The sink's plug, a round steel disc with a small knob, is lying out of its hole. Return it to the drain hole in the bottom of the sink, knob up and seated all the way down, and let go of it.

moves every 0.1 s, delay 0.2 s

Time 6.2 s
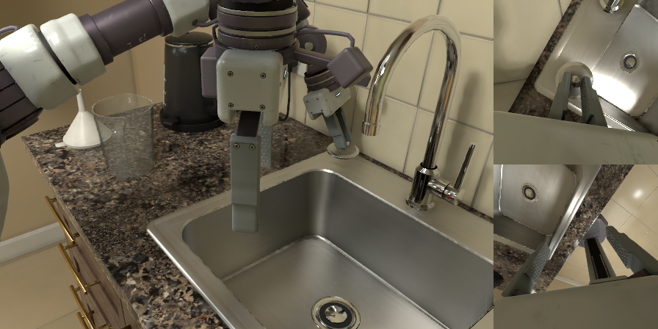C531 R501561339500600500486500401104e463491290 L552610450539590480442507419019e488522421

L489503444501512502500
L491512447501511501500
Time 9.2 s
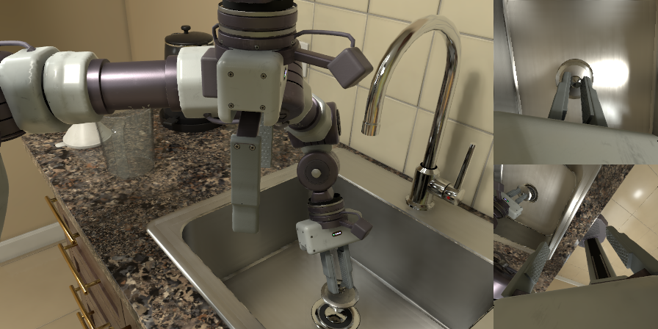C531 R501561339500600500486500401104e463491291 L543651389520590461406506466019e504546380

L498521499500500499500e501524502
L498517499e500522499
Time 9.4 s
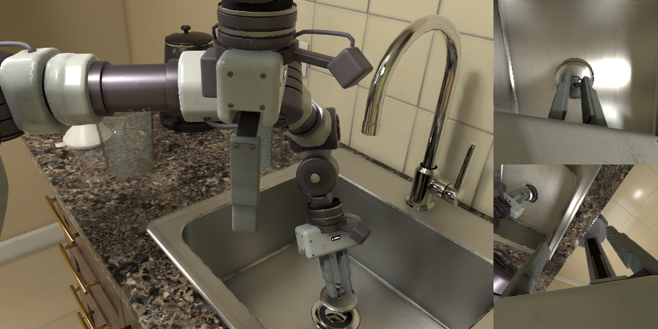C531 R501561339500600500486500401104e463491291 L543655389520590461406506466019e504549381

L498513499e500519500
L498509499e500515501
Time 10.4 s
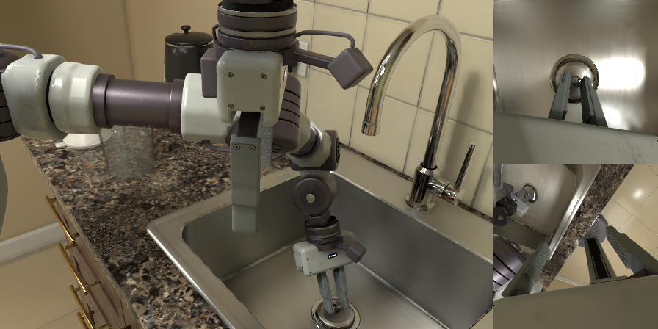C531 R502561339500600500486500401104e463491291 L542663389520589460406506465019e504558381

hold
hold
hold
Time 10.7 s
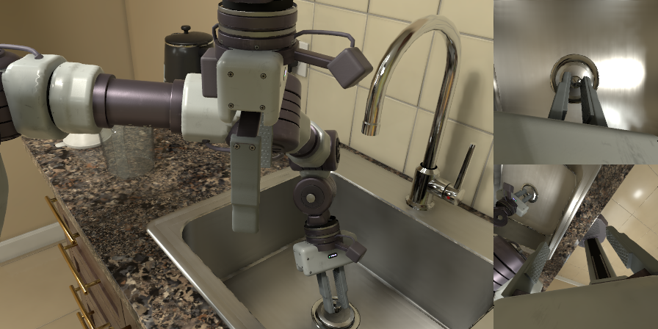C531 R501561339500600500486500401104e463491291 L542663389521589460406506465019e504558381

hold
L499499499500500500518
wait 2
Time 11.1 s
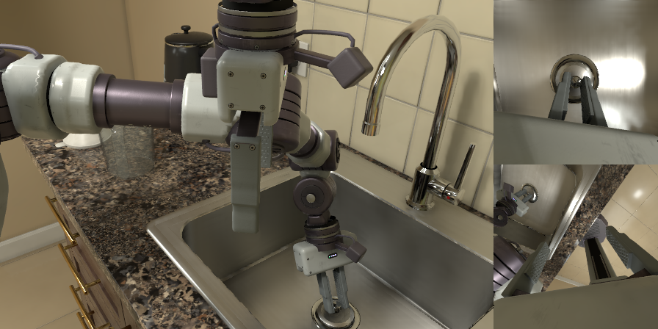C531 R501561339500600500486500401104e463491291 L542663389521589460406506466019e504558381

hold
hold
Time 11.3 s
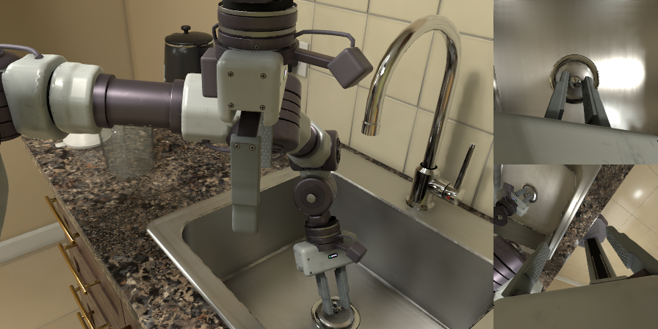C531 R501561339500600500486500401104e463491291 L542663388520589460406506466028e504558381

hold
L498497500
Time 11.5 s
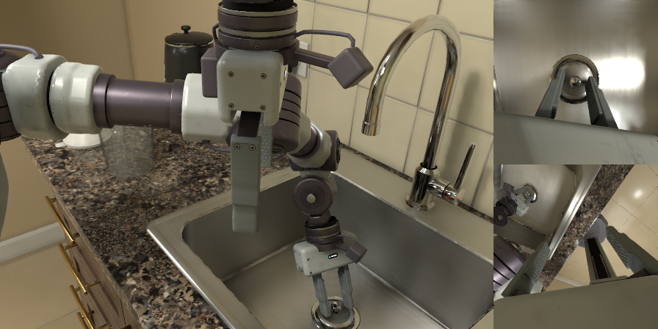C531 R501561339500600500486500401104e463491291 L542663388520589460406506466037e504558381

L498491500
L499482501501501499513
L499470502
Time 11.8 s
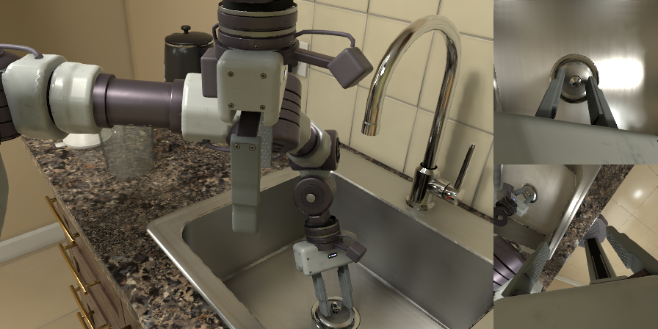C531 R502561339500600500486500401104e463491291 L542663389520589460406506465037e504558381

L500461505500500500524
L500455508
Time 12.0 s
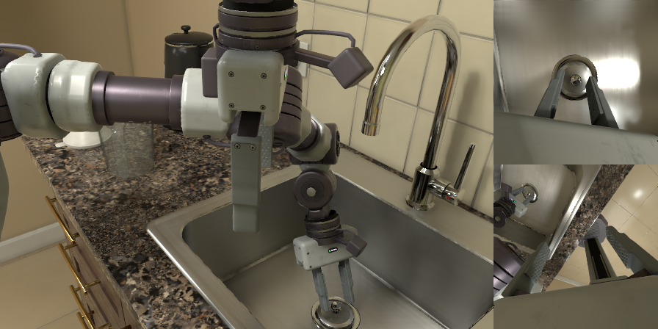C531 R502561339500600500486500401104e463491291 L542659389521590461406507466042e504555380

L500452511500500500521
L501451512e495460514
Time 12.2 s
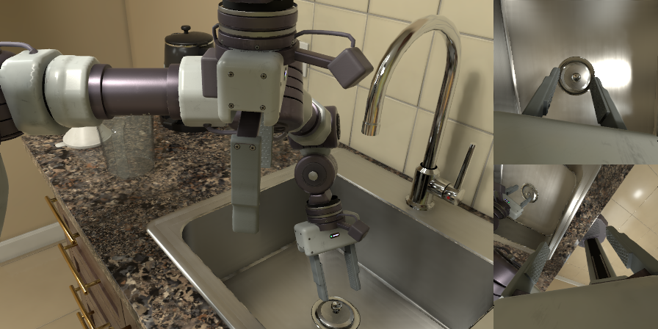C531 R501561338500600500486500401104e463491291 L543651390521590461406507466059e504550379

L501453513e492455522
L501458512e491462519
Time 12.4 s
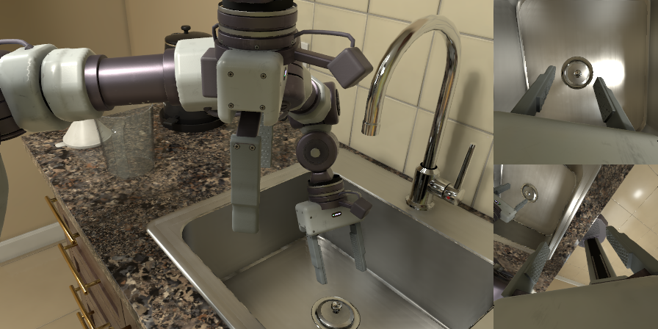C531 R501561339500600500486500401104e463491291 L543641393521590461406507466072e503543380

L500465511
L500474508
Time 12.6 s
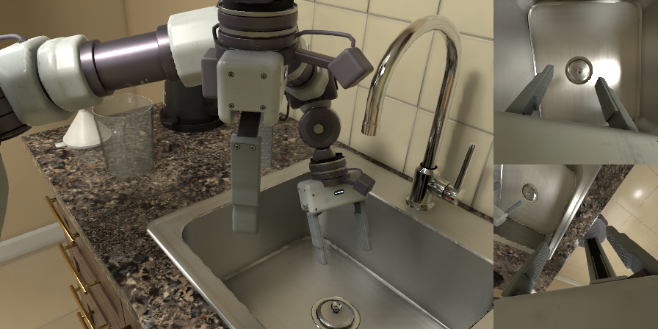C531 R501561339500600500486500401104e463491291 L543632396521589461406507466075e502533384

L500482505e496489510
L500491502
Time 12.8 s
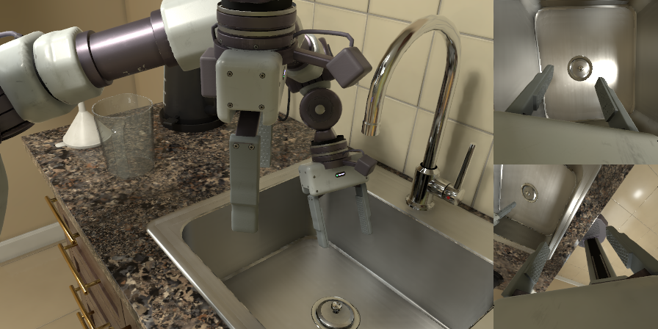C531 R501561339500600500486500401104e463491291 L544625398521590461406507466075e500527386

L499496500
hold
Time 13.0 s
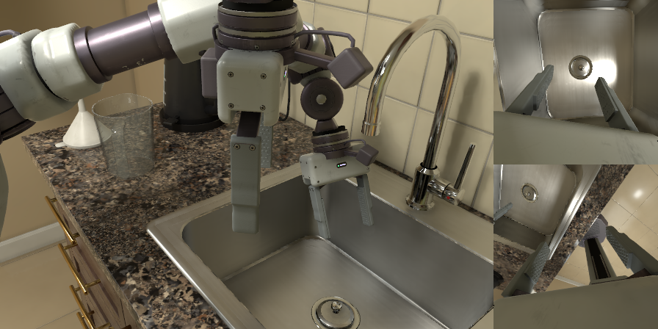C531 R502561338500600500486500401104e463491291 L544622399521590461406507466075e499524387

hold
hold
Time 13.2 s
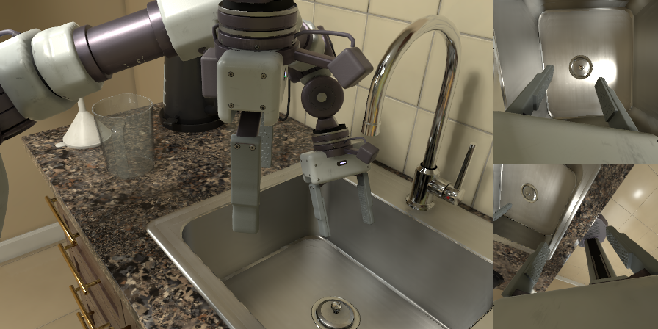C531 R502561339500600500486500401104e463491291 L544622399521590461406507466075e499523388

hold
hold
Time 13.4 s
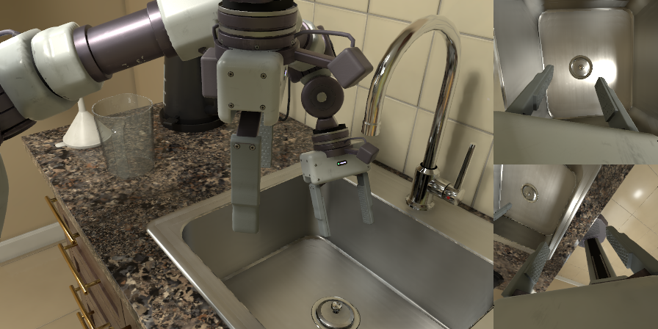C531 R501561339500600500486500401104e463491291 L544622399521590461406507466075e499523388

hold
hold
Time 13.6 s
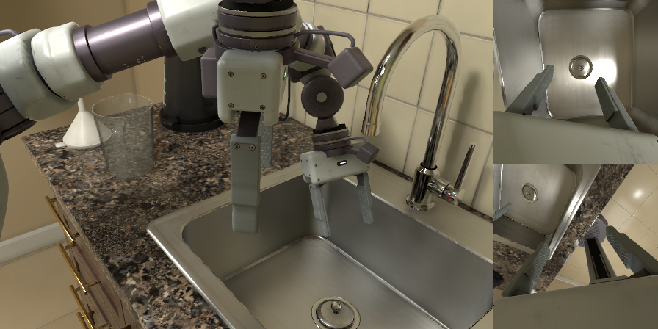C531 R501561339500600500486500401104e463491291 L544622399521590461406507466075e499523388

hold
hold
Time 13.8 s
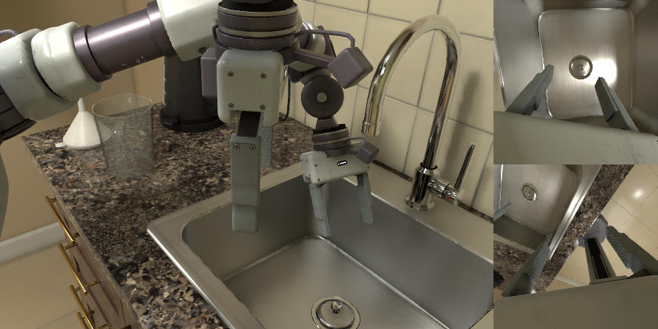C531 R501561339500600500486500401104e463491291 L544622399521590461406507466075e499523388

done
